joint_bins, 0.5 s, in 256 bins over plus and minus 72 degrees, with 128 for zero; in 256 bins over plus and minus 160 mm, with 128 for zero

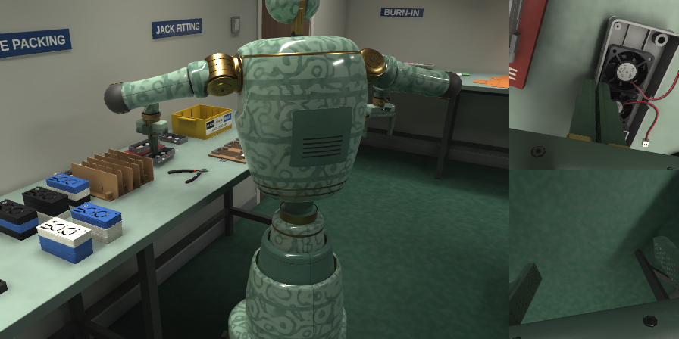R joints -34 75 30 118 105 -100 52, 325 -473 65, 0 0 -100, 0 100 0, 110. L joints 52 74 -58 101 -134 94 -37, 427 439 38, 0 1 -100, -57 -82 -1, 1. Torso joints 302. Base. Camera -1173 489 607, 89 -25 -38, -27 -96 0

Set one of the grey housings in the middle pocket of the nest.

128 128 128 128 128 128 128 255 140 114 129 142 113 155 168 1 128 128 128 128
